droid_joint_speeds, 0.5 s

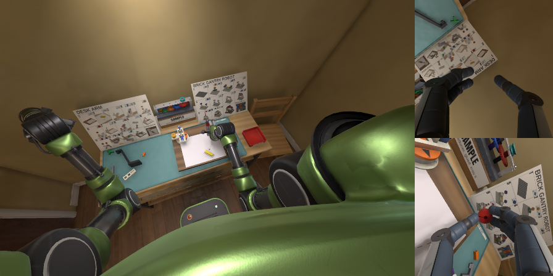R joints 2 -6 109 15 -81 9, 588 -198 147, 88 5 -47, 46 -32 83, 16, tips 0 -16 144, 12 17 146, -12 17 146. L joints 18 20 123 -24 -68 -142, 634 444 422, 63 21 -75, 40 74 54, 36, tips 0 27 145, 12 -26 146, -12 -26 146. Torso joints 762. Base. Camera 96 -21 891, 47 -16 -87, -33 -94 0

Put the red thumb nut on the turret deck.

[-0.01, 0.14, -0.12, -0.18, 0.06, -1.52, 0.99, 0.000, 0.000, 0.000, 0.000, 0.000, 0.000, 0.000, 0.000, 0.000, 0.00, 0.00, 0.00, 0.00, 0.00, 0.00, 0.71, 0.000, 0.000, 0.000, 0.000, 0.000, 0.000, 0.000, 0.000, 0.000, 0.000, 0.000, 0.000, 0.000]
